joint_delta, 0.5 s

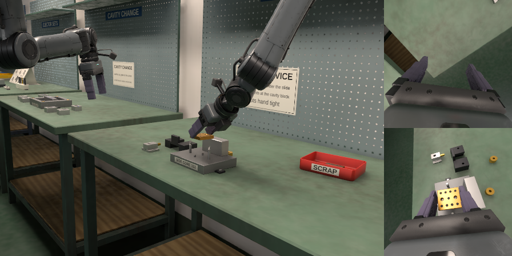R joints 24 74 -115 108 34 4 -140, 203 -283 106, 49 57 -66, 75 -66 -2, 54. L joints -4 -5 -7 107 13 -97 87, 427 164 180, 11 -13 -98, -99 -6 -10, 94. Torso joints 649. Base. Camera -834 -458 336, 96 19 -20, 20 -98 2

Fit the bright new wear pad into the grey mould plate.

R471420512390525540510490 L500499500499500500500500 B500500500
